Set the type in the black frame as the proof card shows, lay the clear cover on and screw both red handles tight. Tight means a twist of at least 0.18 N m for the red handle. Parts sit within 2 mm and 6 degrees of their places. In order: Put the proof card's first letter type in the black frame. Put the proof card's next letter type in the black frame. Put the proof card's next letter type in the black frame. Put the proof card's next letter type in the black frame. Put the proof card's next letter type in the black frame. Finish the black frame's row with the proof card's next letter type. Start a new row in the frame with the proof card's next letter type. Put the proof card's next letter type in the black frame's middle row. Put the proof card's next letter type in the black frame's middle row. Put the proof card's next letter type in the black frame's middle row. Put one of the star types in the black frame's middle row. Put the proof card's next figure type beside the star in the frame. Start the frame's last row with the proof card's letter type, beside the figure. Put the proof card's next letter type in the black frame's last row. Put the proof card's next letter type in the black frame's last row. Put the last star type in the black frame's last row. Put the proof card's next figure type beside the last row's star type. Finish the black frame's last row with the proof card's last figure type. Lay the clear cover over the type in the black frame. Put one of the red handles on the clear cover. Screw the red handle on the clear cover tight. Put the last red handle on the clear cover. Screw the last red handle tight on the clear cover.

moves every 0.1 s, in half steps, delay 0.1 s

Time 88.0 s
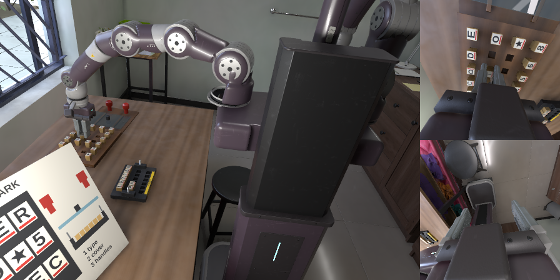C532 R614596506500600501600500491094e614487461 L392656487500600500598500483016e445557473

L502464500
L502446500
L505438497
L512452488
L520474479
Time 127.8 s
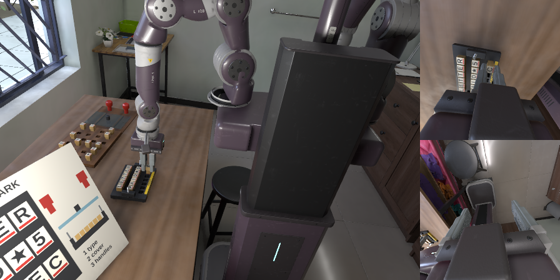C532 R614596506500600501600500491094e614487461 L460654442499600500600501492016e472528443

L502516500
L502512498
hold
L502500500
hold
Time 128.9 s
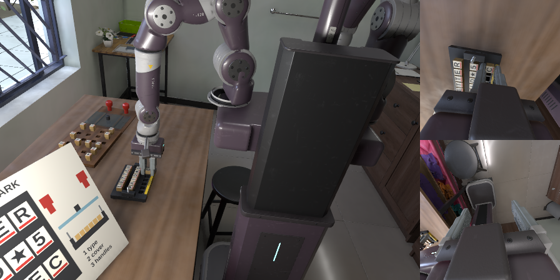C532 R614596506500600501600500491094e614487461 L461657442499600500600501491020e472532443

L500476500
L500462500
L500456500
L493464507500500500506
L480480519
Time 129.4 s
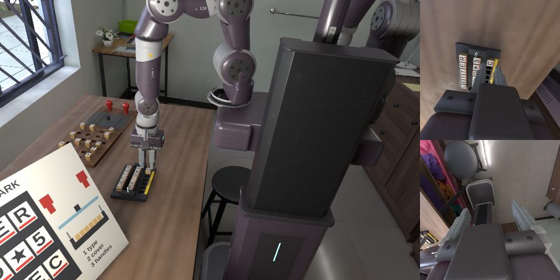C532 R614596506500600501600500491094e614487461 L460649442499600500600501491026e473523444

L463494534
L444498550
L430498560502502502500
L423498565
L420498568501504504500
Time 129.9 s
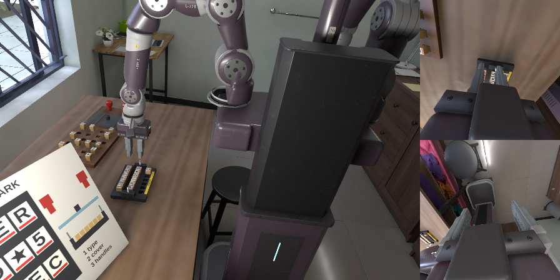C532 R614596506500600501600500491094e614487461 L444648455499600500600501491026e467525454

L420498568501504504500
L422498569503504505500
L422498569503504505500
L422498567503502505500
L420498566503502505500
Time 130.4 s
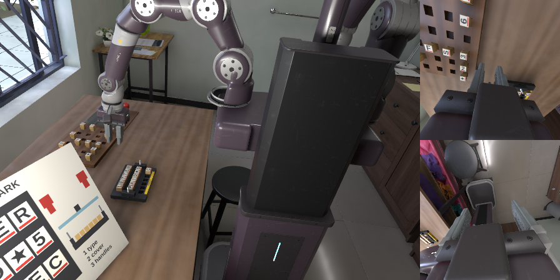C532 R614596506500600501600500491094e614487461 L422648473496600500599504487026e460532465

L420498566503504505500
L422498569503504507500
L422498569503504507500
L422498567503504505500
L424498565503504505500
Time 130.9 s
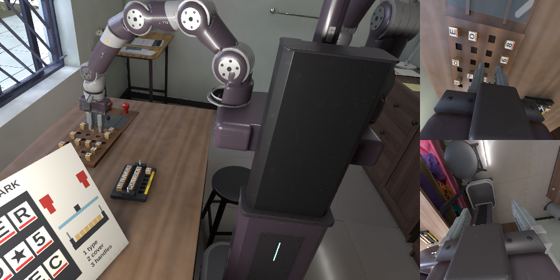C532 R614596506500600501600500491094e615487461 L402648490493600501599507484026e454541473

L427498561
L439498552503502505500
L456498536
L474502521
L488508510
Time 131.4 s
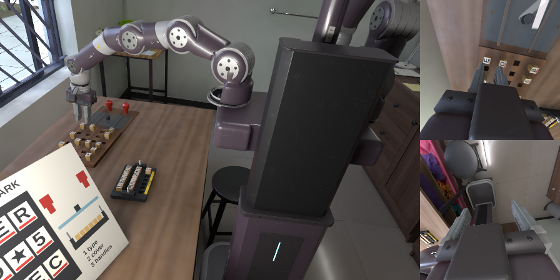C532 R614596506500600501600500491094e615487461 L386648503491600503598509483026e448557479

L497510504
L500506500
hold
L500500498
L502500498
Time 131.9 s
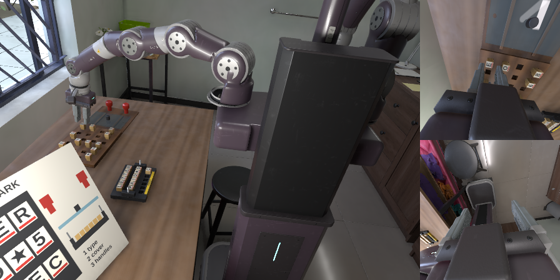C532 R614596506500600501600500491094e615487461 L385650504490599503598510483026e448562480

hold
hold
hold
L500502498
L498512498502500500500
L498518498
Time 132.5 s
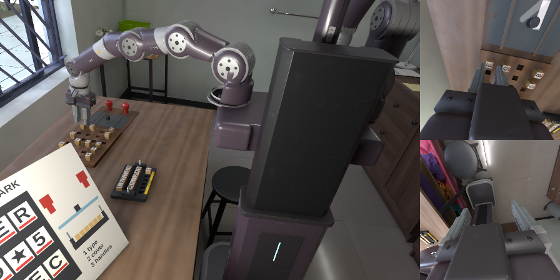C532 R614596506500600501600500491094e615487461 L385652504490599504598510483026e448564480

L500518498
L502514498
L504508499
L502502498
hold
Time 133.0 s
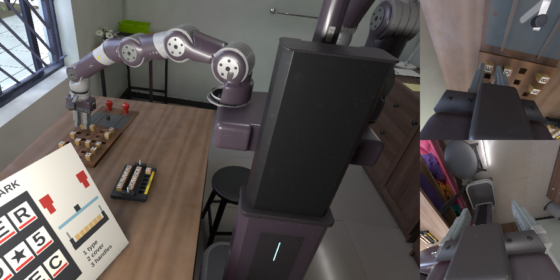C532 R614596506500600501600500491094e615487461 L384656504490599504598510483026e448567479

L502500498500500500488
L502498500
hold
hold
L502488498502500502497
L502472498
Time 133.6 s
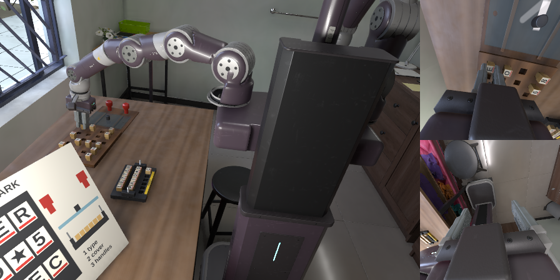C532 R614596506500600501600500491094e615487461 L384656504490599504598510483016e448566479

L502454498
L503440496
L507444493
L517464485498500498500
L532480471
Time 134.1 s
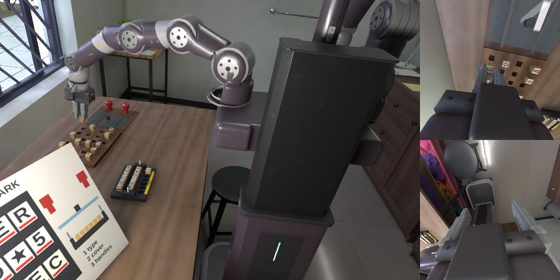C532 R614596506500600501600500491094e615487461 L385644503489599505598512483016e449553478

L549492454
L564496441500498498500
L576496431499498496500
L583496426499498496500
L584498424499496496500
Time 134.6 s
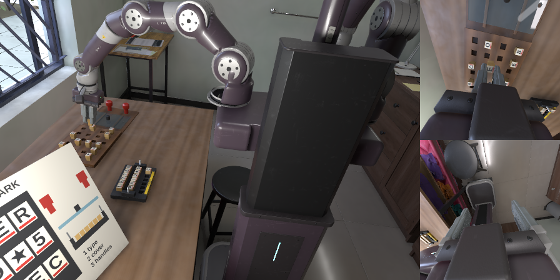C532 R614596506500600501600500491094e615487461 L399642491490599504598510484016e454539473

L584498422499496494500
L584498422
L586500425497498495500
L586500425497496495500
L584498424499496494500
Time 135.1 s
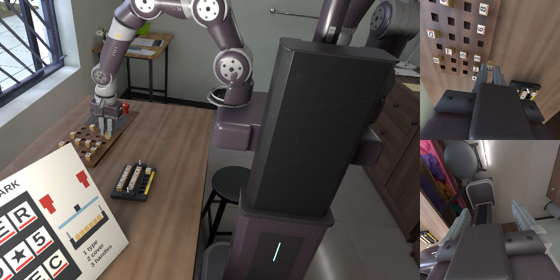C532 R614596506500600501600500491094e614487461 L422642470493600504599507486016e462527462

L584498422499496494500
L584498422
L584498424497498495500
L581500430497498495500
L574500435499496496500
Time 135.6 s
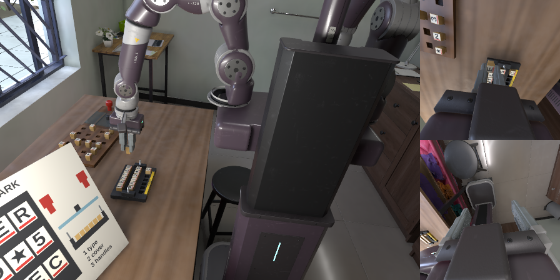C532 R614596506500600501600500491094e614487461 L444642450497600504599504489016e471520449

L561500446499496496500
L546500460
L532506473
L519516485498500498500
L507526493
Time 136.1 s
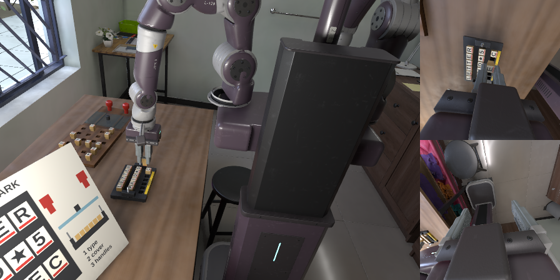C532 R614596506500600501600500491094e614487461 L459643438499600503600502491016e478519441

L503536496
L502532498
L504520501
L502508500
L500502500
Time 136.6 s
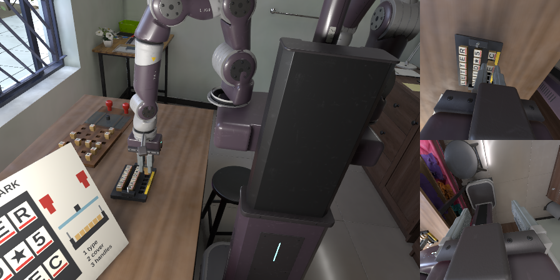C532 R614596506500600501600500491094e614487461 L460651437500600503600500491016e475526439

hold
L502500500
hold
hold
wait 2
L502502500502498502500
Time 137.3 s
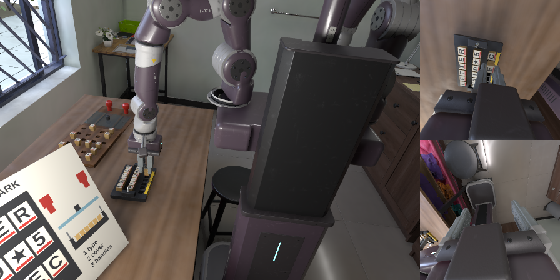C532 R614596506500600501600500491094e614487461 L460651437500600503600501491016e475527439

L502506500503498505500
L502508500
L502510500
L500514500
L500516500
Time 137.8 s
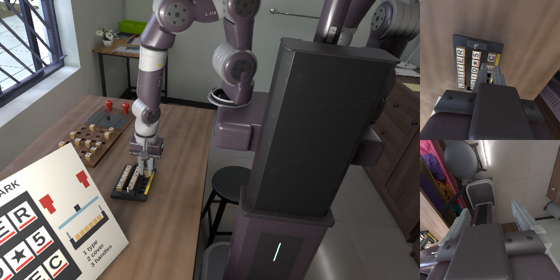C532 R614596506500600501600500491094e614487461 L460654437498600504600503492016e478530439

L502518500
L502512500
hold
hold
L502498500500500500504
hold
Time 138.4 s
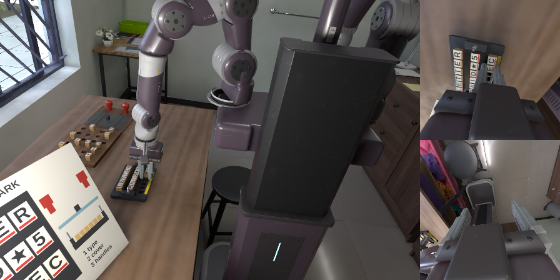C532 R614596506500600501600500491094e614487461 L460657437498600504600503492016e478533439

hold
hold
L502496500
L502484500
L500468500
L500458500
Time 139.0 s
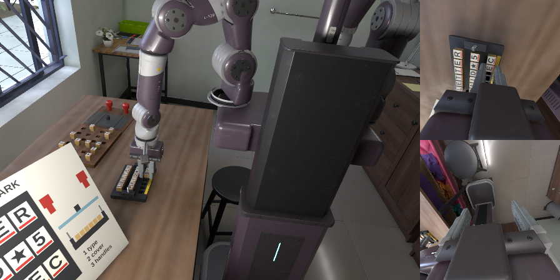C532 R614596506500600501600500491094e614487461 L460655437498600504600503492020e478530439

L500456502500500500506
L493470505500494500500
L484488511500486498500
L470498521500476498500
L453498532502468500500
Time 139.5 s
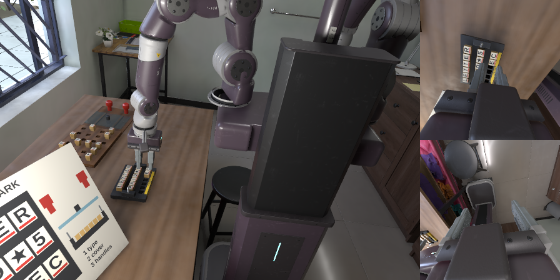C532 R614596506500600501600500491094e614487461 L458647438498600504600503497026e478524440

L439498541502464500500
L427498549502462500500
L418498556502462500500
L415498559502462500500
L413498559502462500500
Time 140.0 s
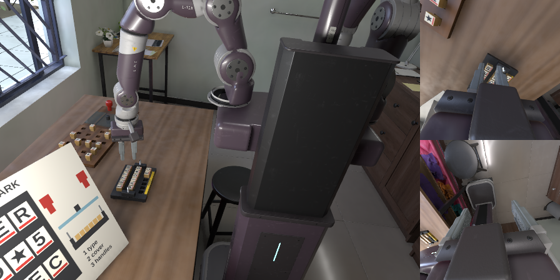C532 R614596506500600501600500491094e614487461 L441647449497600504595502530026e464525448

L414498557502462500500
L416498557504462501500
L415496559504462501500
L413496559502462502500
L413498559502462502500
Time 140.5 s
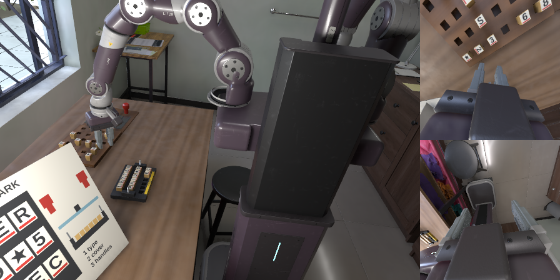C532 R614596506500600501600500491094e614487461 L417648465497600503578501562026e455531459

L416498557504462503500
L418498556504462501500
L423498552502462500500
L432498546502462502500
L444496538502462502500
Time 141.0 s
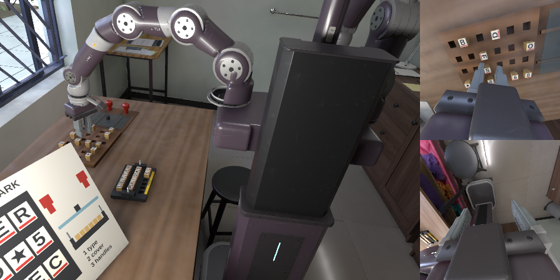C532 R614596506500600501600500491094e615487461 L394648480496600502551500586026e447545467

L456496528502462502500
L470498521504466503500
L481500513504472503500
L491504504502484502500
L498508500500494502500
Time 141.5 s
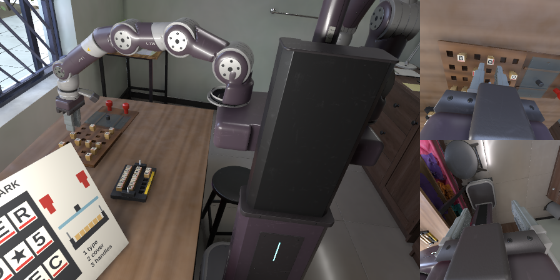C532 R614596506500600501600500491094e615487461 L383648487494600502520499598026e445556471

L500508500500498502500
L502504500
L502502498
L502500498
hold
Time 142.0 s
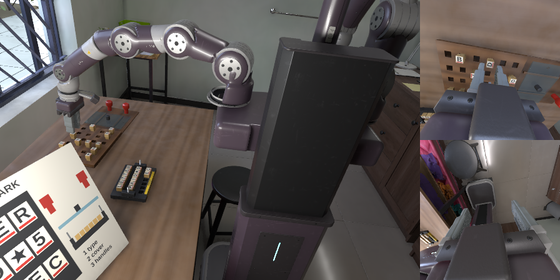C532 R614596506500600501600500491094e615487461 L383650487493600501517500599026e445558471

hold
L502504498
L502514498
L502520498
L502520500
L504518501
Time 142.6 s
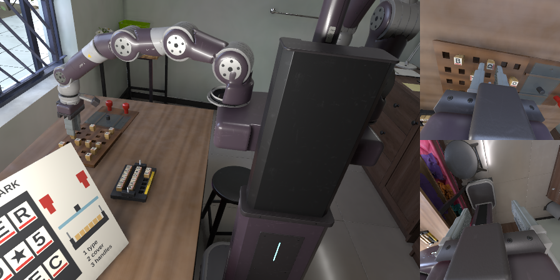C532 R614596506500600501600500491094e615487461 L383653487493600502517500599026e444561471

L502510500
L502504498
hold
L502498498500500500488
hold
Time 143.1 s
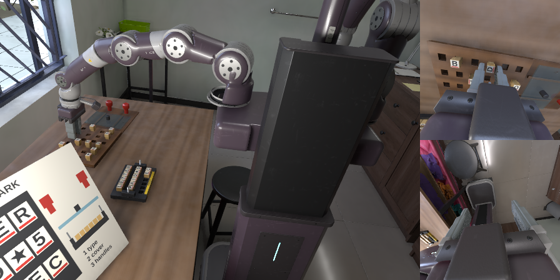C532 R614596506500600501600500491094e615487461 L383656487493600501517500598026e444563471

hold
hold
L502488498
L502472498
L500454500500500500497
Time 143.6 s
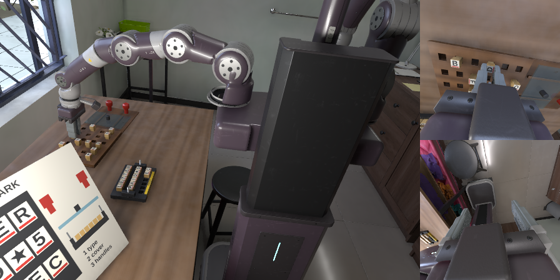C532 R614596506500600501600500491094e615487461 L383655487493600501517500598016e444561471

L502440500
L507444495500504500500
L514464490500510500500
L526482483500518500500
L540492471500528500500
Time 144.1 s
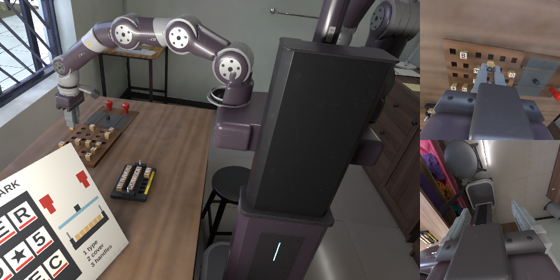C532 R614596506500600501600500491094e614487461 L385643486492600502523500597017e446548470

L555496459500534500500
L571498450498536500500
L580496442498538498500
L585496439500538498500
L585498437500538500500
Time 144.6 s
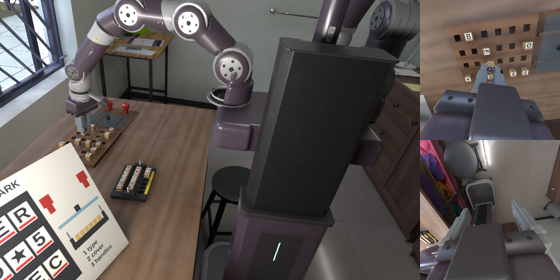C532 R614596506500600501600500491094e615487461 L402643473493600504553500585016e452533462

L587498437498538500500
L587498437498538498500
L587498437498538498500
L587500437498538498500
L587500437498538500500
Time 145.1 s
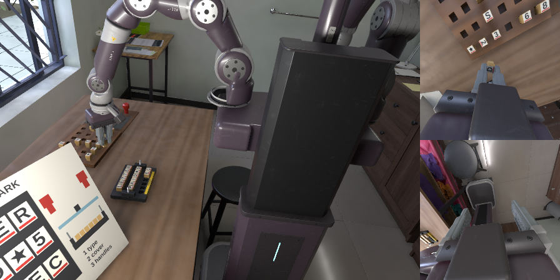C532 R614596506500600501600500491094e614487461 L423643458495600506578500563016e459525454

L587498437498538500500
L587498437498538498500
L583500440498538498500
L576500445498538500500
L566498454498538500500
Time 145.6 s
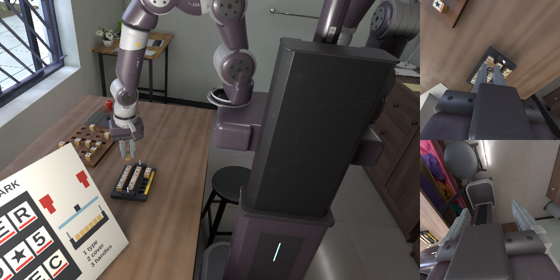C532 R614596506500600501600500491094e614487461 L448643440498600507596500528016e473520440

L554498463498538498500
L539506475498536498500
L526516483498532500500
L514526490500524500500
L507536497500512500500
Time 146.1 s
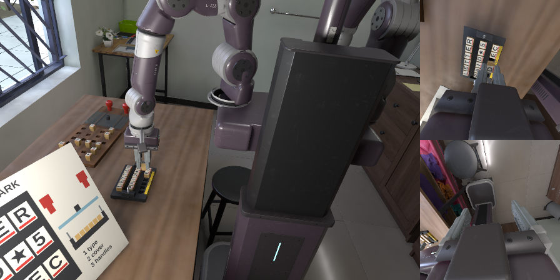C532 R614596506500600501600500491094e614487461 L459644433500600507600500498016e478521436

L504534499
L502520500
L502508500
L502502500
L502500500500500500500
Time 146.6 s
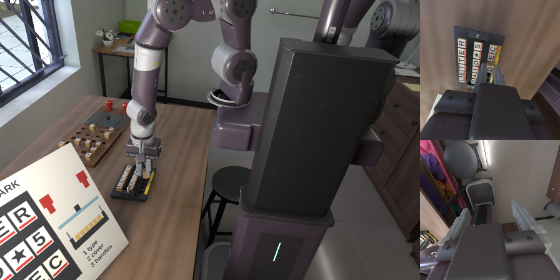C532 R614596506500600501600500491094e614487461 L460651433500600507600500492016e477527435

hold
hold
L500500500
L500502498
L500504498498502500500
L502508498
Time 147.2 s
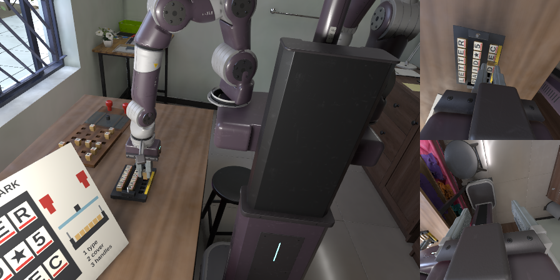C532 R614596506500600501600500491094e614487461 L460652432501600507600500492016e476528435

L502512500
L502516500
L502516500
L502516500
L502512500
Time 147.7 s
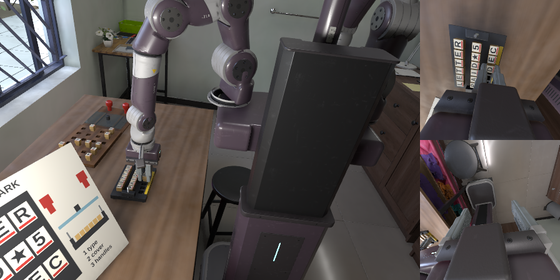C532 R614596506500600501600500491094e614487461 L460657432501600507600500491016e475532434

hold
L502500500
hold
hold
L502500500500500500504
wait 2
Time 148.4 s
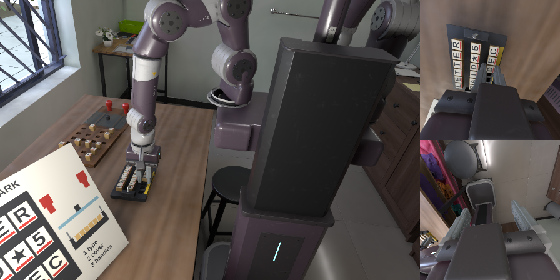C532 R614596506500600501600500491094e614487461 L460658432501600507600500491020e475533434

hold
L502488500
L502474500
L500462500
L498454502
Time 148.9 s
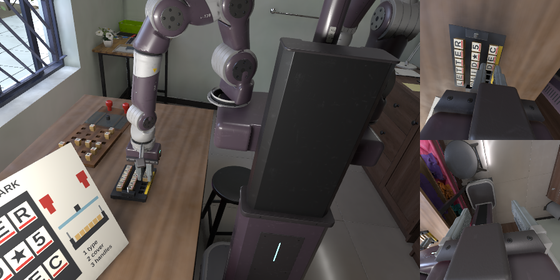C532 R614596506500600501600500491094e614487461 L460653432501600507600500491020e476529435

L493462505500500500506
L482480509
L464492516
L445498524500502500500
L425500530498504500500
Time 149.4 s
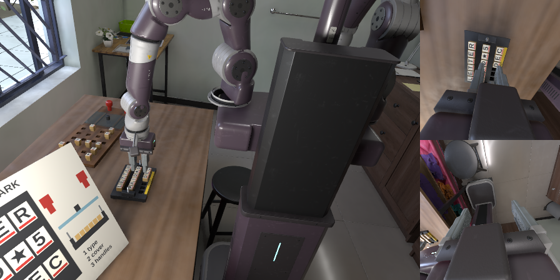C532 R614596506500600501600500491094e614487461 L452648435501600506600500491026e472525438

L412500536498504502500
L405498541498504502500
L402498542498504502500
L402498542497506504500
L405498541497506504500
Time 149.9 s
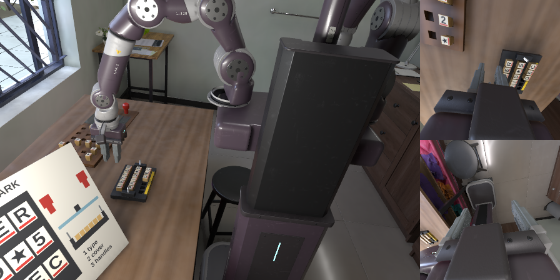C532 R614596506500600501600500491094e614487461 L426648446501600502599500486026e460531447

L414498536498504502500
L425498530498504502500
L443498524497504504500
L462500517
L478502510
